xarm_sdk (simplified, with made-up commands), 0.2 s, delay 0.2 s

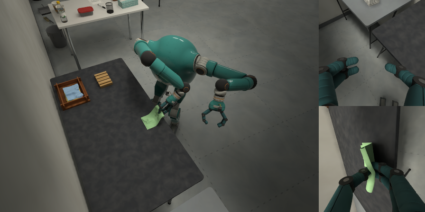R 450 81 63, 59 -45 -67, -51 44 -74, 0, tips 0 -6 147, 12 5 147, -12 6 148. L 498 422 189, 57 12 -82, 20 -98 0, 56, tips 0 37 134, 12 -36 136, -12 -36 136. Base. Camera 1214 343 1136, -59 -21 -78, -38 92 4
right.set_servo_cartesian([449.7, 81.1, 63.3, -132.3, 1.8, -129.1])
right.set_gripper_position(0)
right.move_thumb(0.0, -6.3, 146.6)
right.move_index(11.5, 5.1, 147.3)
right.move_middle(-11.5, 6.4, 147.8)
left.set_servo_cartesian([497.8, 422.4, 188.5, 180.0, -35.3, 11.6])
left.set_gripper_position(375)
left.move_thumb(0.0, 36.7, 134.4)
left.move_index(11.5, -36.3, 136.0)
left.move_middle(-11.5, -35.7, 135.7)
base.move(0.0, 0.0, 0.0)

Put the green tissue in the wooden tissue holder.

right.set_servo_cartesian([462.4, 54.7, 130.9, -138.5, 2.6, -138.7])
right.move_thumb(0.0, 10.6, 138.2)
right.move_index(11.5, -6.7, 141.9)
right.move_middle(-11.5, -7.1, 141.3)
left.set_servo_cartesian([497.8, 422.3, 188.5, 180.0, -35.3, 11.6])
left.move_thumb(0.0, 37.6, 134.3)
left.move_index(11.5, -36.0, 135.4)
left.move_middle(-11.5, -35.9, 135.8)
base.move(0.1, 0.1, 0.0)
